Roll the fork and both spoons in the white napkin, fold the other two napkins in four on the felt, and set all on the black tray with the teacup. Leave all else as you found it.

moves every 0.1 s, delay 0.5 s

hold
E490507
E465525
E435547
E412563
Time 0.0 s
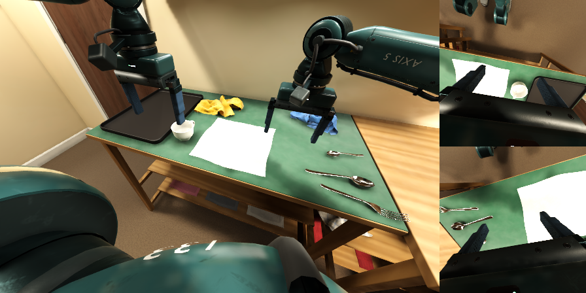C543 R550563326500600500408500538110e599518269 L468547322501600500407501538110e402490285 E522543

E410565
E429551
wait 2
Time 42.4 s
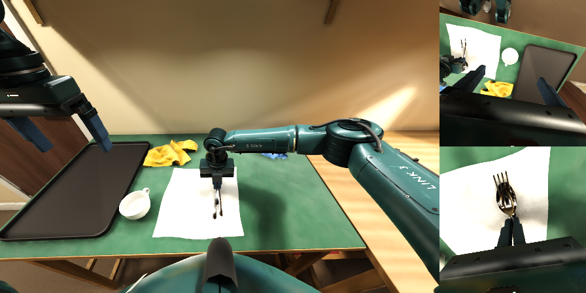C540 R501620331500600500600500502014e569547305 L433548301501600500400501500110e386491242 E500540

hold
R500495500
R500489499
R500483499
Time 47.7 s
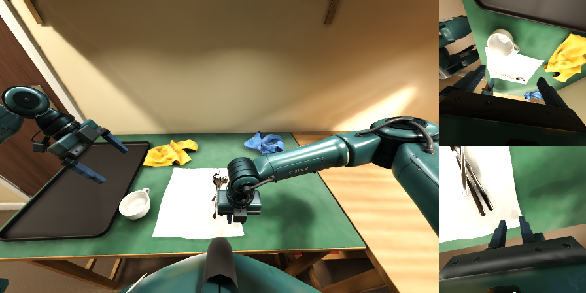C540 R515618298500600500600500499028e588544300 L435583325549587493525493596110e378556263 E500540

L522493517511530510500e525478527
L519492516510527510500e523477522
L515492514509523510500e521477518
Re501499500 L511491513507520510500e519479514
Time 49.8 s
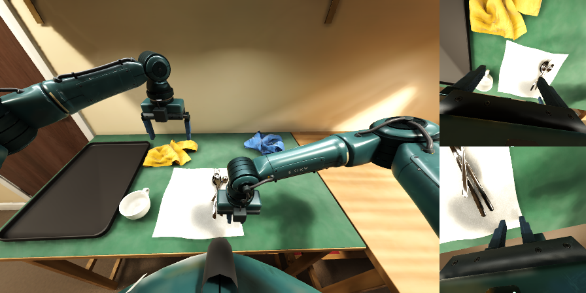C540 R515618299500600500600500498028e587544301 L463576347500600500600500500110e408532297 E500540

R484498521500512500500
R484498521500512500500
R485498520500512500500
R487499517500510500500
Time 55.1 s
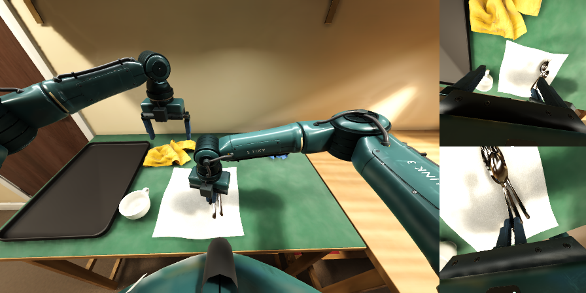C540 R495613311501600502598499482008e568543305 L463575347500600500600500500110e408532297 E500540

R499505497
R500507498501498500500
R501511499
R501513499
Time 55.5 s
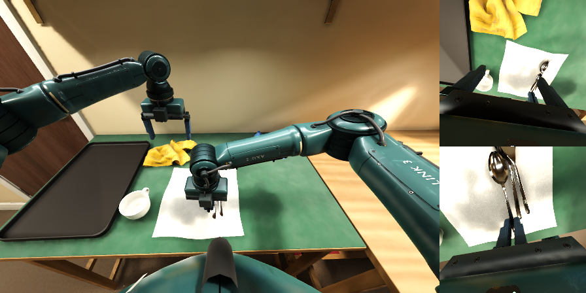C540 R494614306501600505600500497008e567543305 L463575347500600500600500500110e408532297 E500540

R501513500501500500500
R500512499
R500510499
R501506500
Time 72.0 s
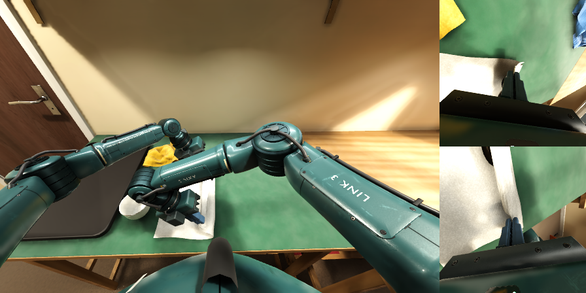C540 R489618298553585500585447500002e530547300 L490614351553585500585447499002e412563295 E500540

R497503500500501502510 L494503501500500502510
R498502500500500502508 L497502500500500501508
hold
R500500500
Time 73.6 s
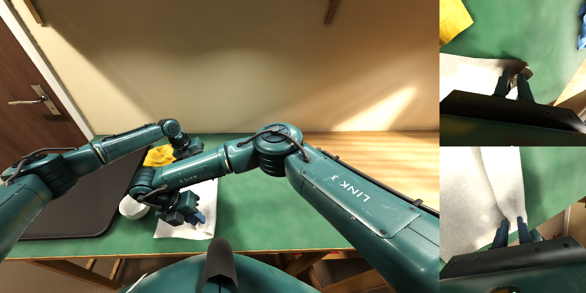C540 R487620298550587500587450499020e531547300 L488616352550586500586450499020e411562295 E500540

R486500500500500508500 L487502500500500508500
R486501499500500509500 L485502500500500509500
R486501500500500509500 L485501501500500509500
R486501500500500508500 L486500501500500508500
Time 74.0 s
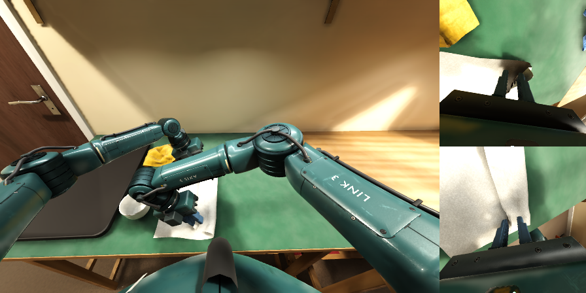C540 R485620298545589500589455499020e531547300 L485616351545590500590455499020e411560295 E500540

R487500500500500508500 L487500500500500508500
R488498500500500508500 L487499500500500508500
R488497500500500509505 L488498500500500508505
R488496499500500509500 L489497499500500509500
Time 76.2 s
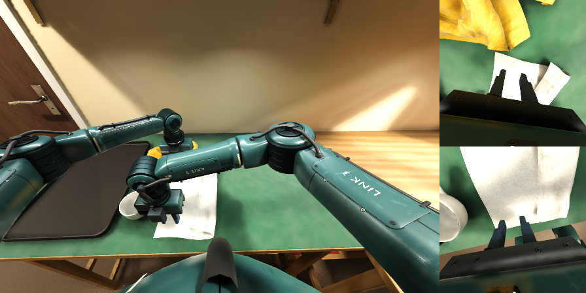C540 R465617298504600500600496499030e536548302 L465616351504600500600496499030e411552297 E500540

R497508500 L497509500
R499507500 L499508500
R499506500 L500507499500500501500
R499506500 L500506499
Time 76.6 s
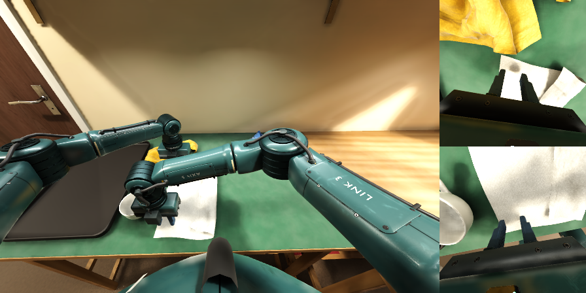C540 R460622298501600500600499499037e533551300 L461621351501600500600499499037e410554297 E500540

R500505500 L500505500
R500503500 L499504501
hold
hold
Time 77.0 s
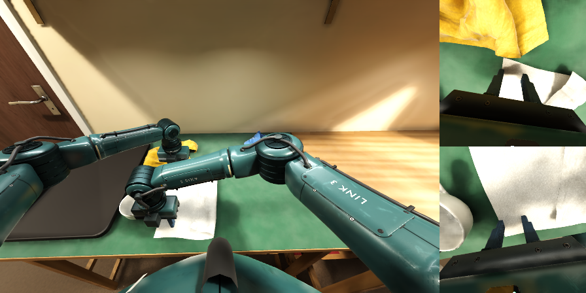C540 R459625298500600500600500500037e532553299 L460625351500600500600500499037e410555296 E500540

R501502500499500500495 L500502500500500500495
R501502500499500500490 L501502500500500500490
R502502500500500500500
R502502500500500500495 L500502500500499501495
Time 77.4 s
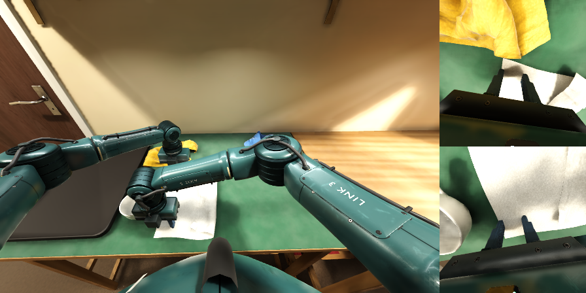C540 R459626299500600501600500499037e532554299 L460626351500600500600500499037e411556297 E500540

R502502500 L500502500
R502502500500500500495 L501502500500500500494
R503502500
R502502500500500500494 L500502500500500501495
R502502500 L501502500
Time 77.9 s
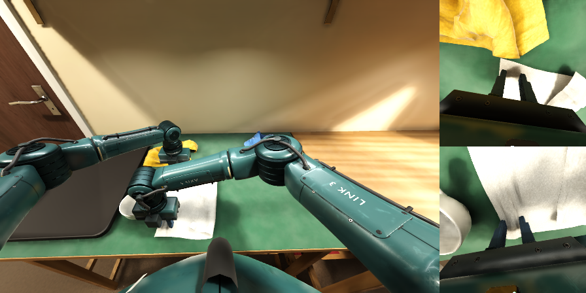C540 R459626299500600500600500500024e533554300 L461626351501600500600499499024e411556297 E500540

R502502500499500500496 L501502500500500500497
R502502500
R502502499 L500502500500500500497
R502502500500500499497
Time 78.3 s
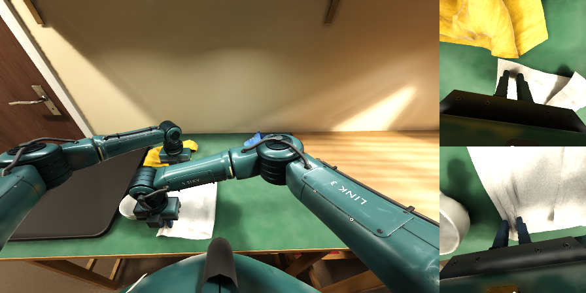C540 R460626299500600501600500500014e533554300 L461626351501600500600499499014e411556297 E500540

L500502500499500501505
R500502500500500500505
hold
L500502500
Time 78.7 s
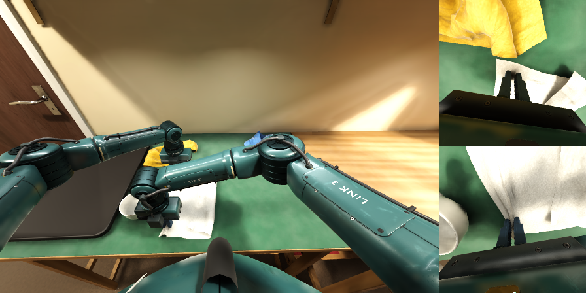C540 R461626299499600500600501500007e534554300 L462626351501600500600499499005e411556297 E500540

R500502500500500500495 L500502500500500500495
hold
hold
hold
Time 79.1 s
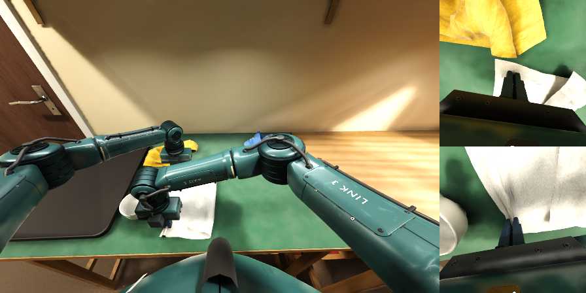C540 R461626299500600500600500500004e534554300 L462626351500600500600500499004e412556297 E500540

hold
hold
L498502500500500500510
L498502500500500500518
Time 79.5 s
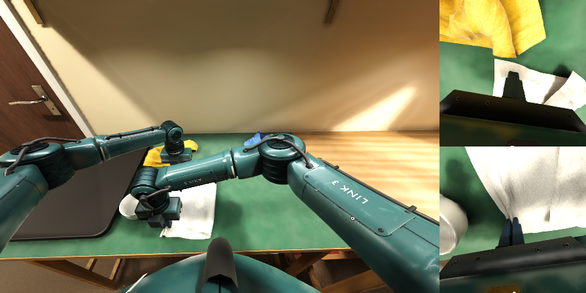C540 R461626299500600501600500500002e534554300 L462626351500600500600500499000e412556297 E500540

L497502500
L499502500500500500519
L499502500
L499502500500500500511
L498502500
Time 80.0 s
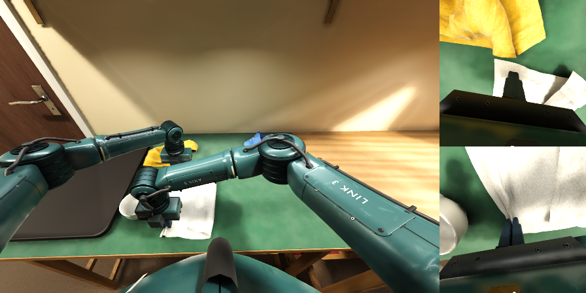C540 R461626299500600501600500500002e534554300 L462626351500600500600500500004e411556297 E500540

hold
hold
L499503499499500499500
hold
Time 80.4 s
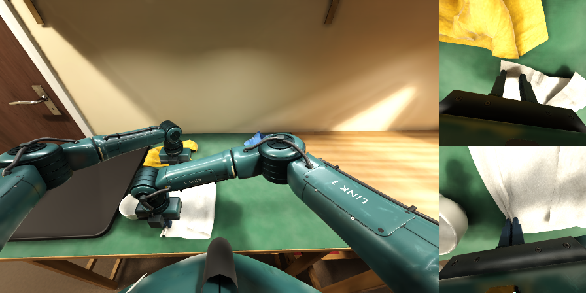C540 R461626299500600501600500500002e534554300 L461626351500600500600500500031e411556297 E500540

hold
L500503500500500500495
L500503500500500500490
L500503499
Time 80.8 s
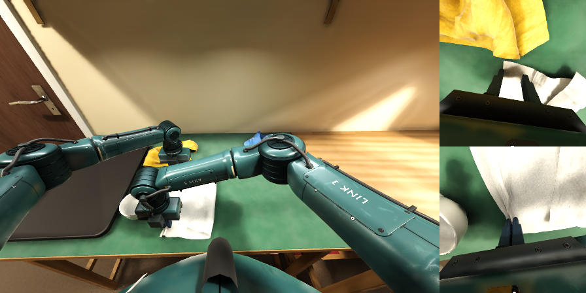C540 R461626299500600501600500500002e534554300 L461626351502600500600498500037e411556296 E500540

L501503499500500500494
hold
L501503500499500500495
hold
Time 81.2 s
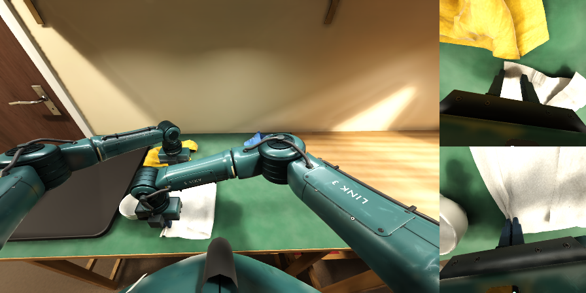C540 R461626299500600501600500500002e534554300 L461626351502600500600498500028e410556296 E500540

L501503500500500500494
L502503500
hold
hold
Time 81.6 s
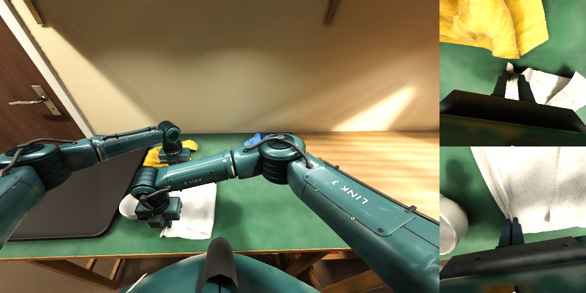C540 R461626299500600501600500500002e534554300 L461626351502600500600498500018e411556296 E500540

L501503500500500500496
hold
L501503500
L501503500500500500497
hold
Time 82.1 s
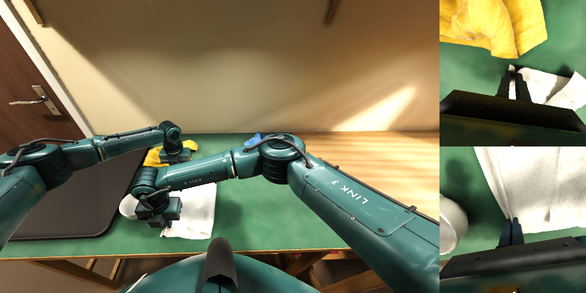C540 R461626299500600501600500500002e534554300 L462626351502600500600498500013e411556297 E500540

L499503500500500500504
L499503500500500500495
hold
hold
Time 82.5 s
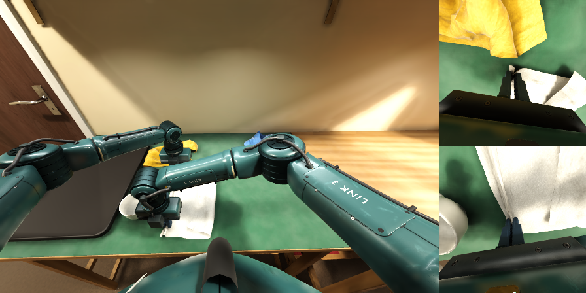C540 R461626299500600501600500500002e534554300 L462626351502600500600498500005e411556297 E500540

hold
hold
hold
R501499500 L500500500
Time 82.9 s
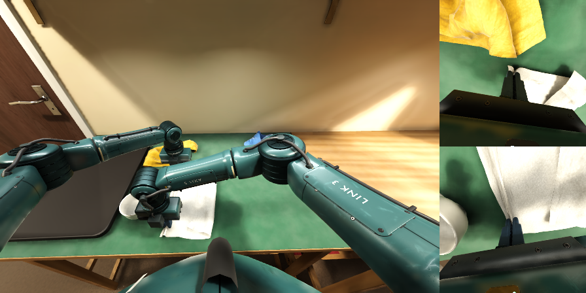C540 R461626299500600501600500500002e534554300 L462626351502600500600498500002e411556297 E500540

R502496500 L501497500499500501500
R503492499499500501500 L503492501500500502500
R505488499500500502500 L505487501500500503500
R506485499500500503500 L506484501500500504500
R506484500499500503500 L506483501500500504500
R507485500499500503500 L506484501501500503500
R507486499500500503500 L508485501501500503500
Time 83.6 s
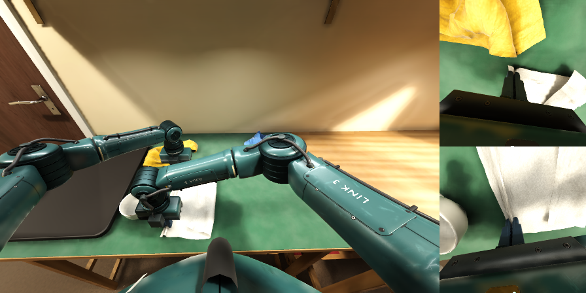C540 R462625298500600500600500500002e535552301 L463625351501600500600499500002e412555297 E500540

R508487499500500503500 L509486501500500503500
R510487500500500503500 L510487501500500504500
R512487500499500503500 L511487501500500504500e514489507
R513488499499500503500 L513487501500500503500
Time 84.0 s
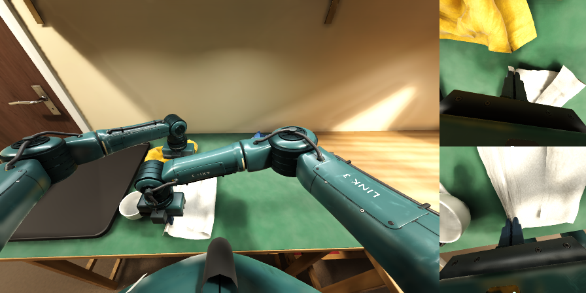C540 R464618299495600500600505500002e541549303 L465618351495600500600505500002e414552299 E500540

R514489499500500503500 L514488501500500503500
R515490499500500503500 L515489501500500503500
R515492500499500504500 L516492501500500504500
R515495500499500504500 L516495501501500504500
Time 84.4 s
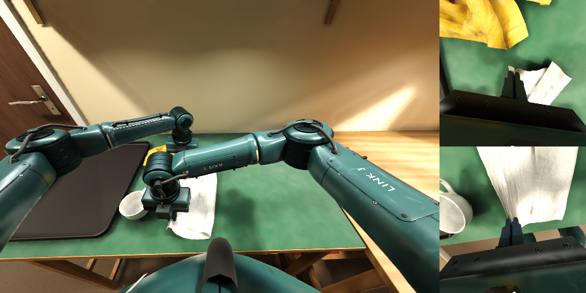C540 R468612298490600501600510500002e549546305 L469612351490600500600510499002e420548301 E500540

R515498499500500503500 L515498501501500504500
R515500499500500503500 L516499500500500503500
R516502499499500504500 L516500500500500503500
R517502499499500504500 L516500501501500504500
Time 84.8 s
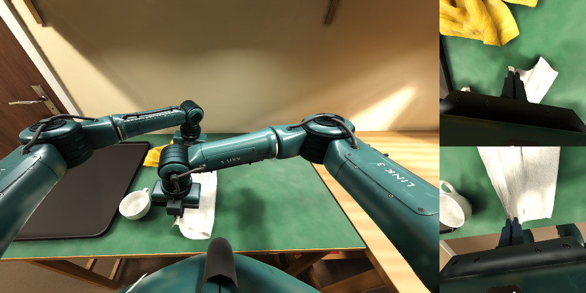C540 R475607298485599501599515499002e558545306 L475607351485599500599515499002e427546304 E500540

R517502499500500503500e522498497 L517500501501500504500
R516502499500500503500e522500496 L516500501500500503500
R515502500500500503500e521504495 L514501501500500503500
R514503500499500503500e519502495 L513501501501500503500
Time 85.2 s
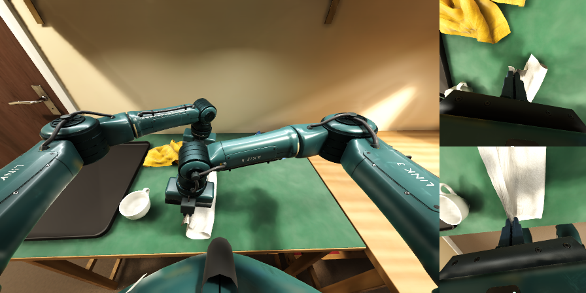C540 R481606298480598501598520499002e568545305 L482606351480598500598520499002e435545305 E500540

R512505499499499503500e517503495 L513502501501500503500
R512506499500499502500 L512504501500500503500
R511508499500500502500 L511506501500500502500
R511509499499500502500 L511508501500500502500
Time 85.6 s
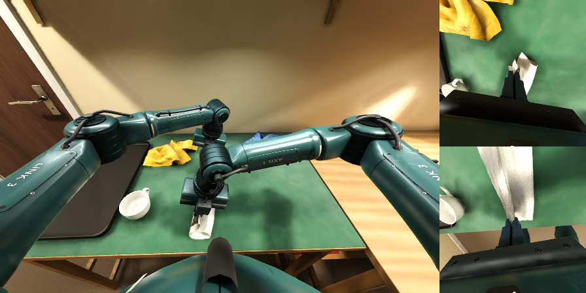C540 R489607298474597501597526499002e578546303 L490607351475597500597525499002e445545306 E500540

R510510499499500502500 L510509501501500502500
R510511499500500502500 L509510501501500503500
R508511499500500502500 L508509501
R507510499 L507508501500500501500
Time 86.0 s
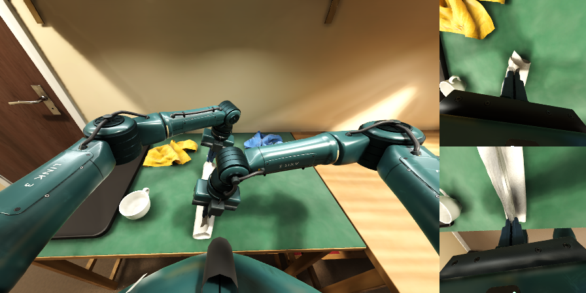C540 R494609298471596501596529500002e586547301 L495608351470595500595530499002e453546306 E500540

R505507499500500501500 L505507501500501501500
R503505499 L502505501
hold
R500502499499499500500 L500501501
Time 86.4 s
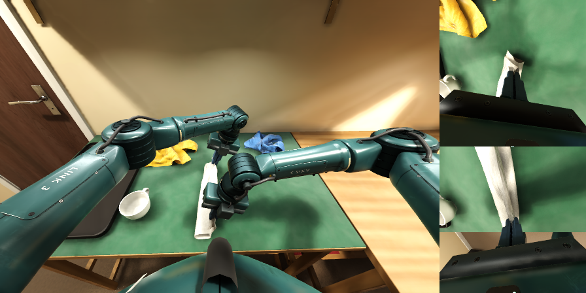C540 R499614298467594501594533499002e591550298 L500612351467594500594533500002e460549304 E500540

R500501499
hold
hold
hold
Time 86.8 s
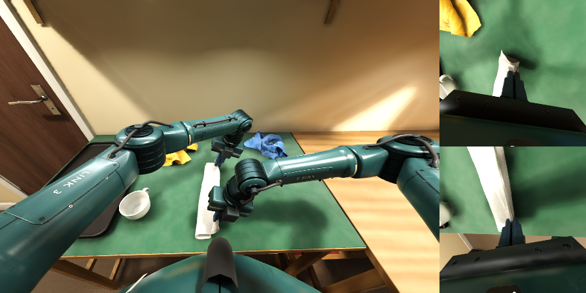C540 R501616298466594501594534499002e593552297 L502614351466594500594534499002e463550303 E500540

hold
R502502499500500499500 L501502501
R504505499500500498500 L503505501500500498500
R507507499499500496500 L506508501501500496500
R508508499499500496500 L507509501501500496500
R506508499500500496500 L506508501500500497500
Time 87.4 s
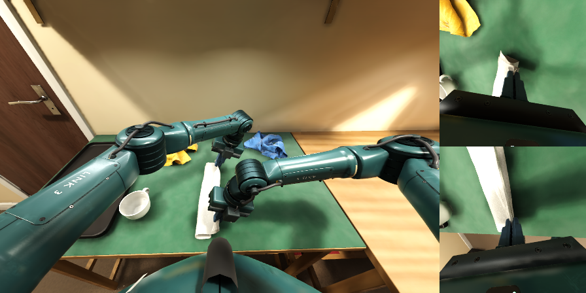C540 R501616298466594501594534500002e593552297 L502614351466594500594534499002e463550303 E500540

R505506499500500497510 L505507501500500497510
R503503499499500498508 L502504501500500498508
hold
hold
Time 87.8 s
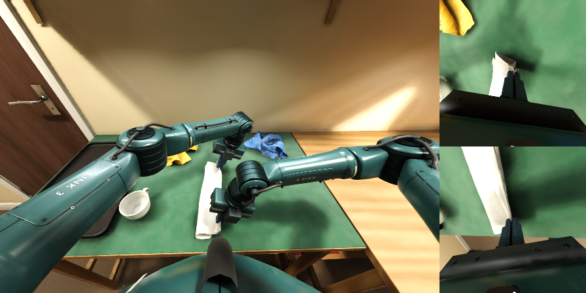C540 R503618298470595501595530499002e594552297 L504617350470595500595530499002e464551303 E500540

hold
hold
hold
hold
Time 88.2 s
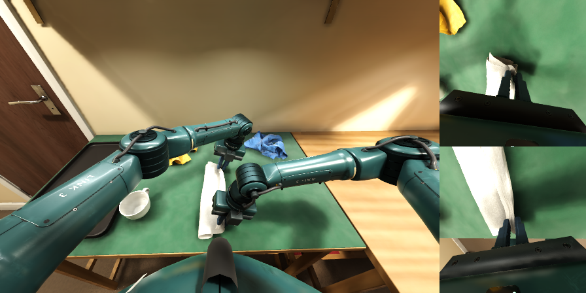C540 R505620298472596500596527499010e593552297 L505618351472596500596528500012e464552303 E500540

R500500500500500500510 L500500500500500500510
hold
hold
hold
L501500500
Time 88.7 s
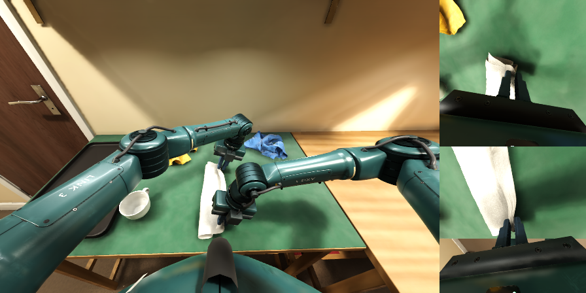C540 R505620298473596500596527499010e593552297 L505619351472596500596528499010e464552303 E500540

R503501500500500499500 L503501500500500499500
R506502500500500498500 L506502500500500497500
R509502500500500496500 L509504500500500495500
R512503500500500494500 L512505500500500494500
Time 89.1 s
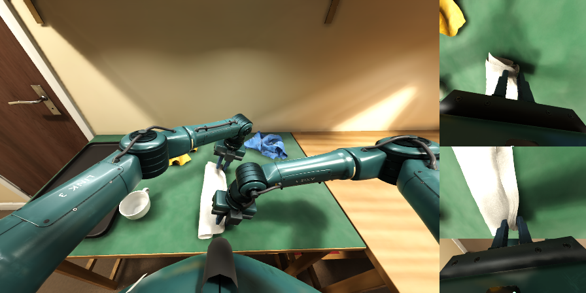C540 R505620298473596500596527499020e593552297 L505619351472596500596528499020e464552303 E500540

R514503500500500493500 L514505500500500494500
R514503500500500493500 L514505500500500493500
R512502500500500493500 L511504500500500493500
R508501500500499493508 L508502500500500494507
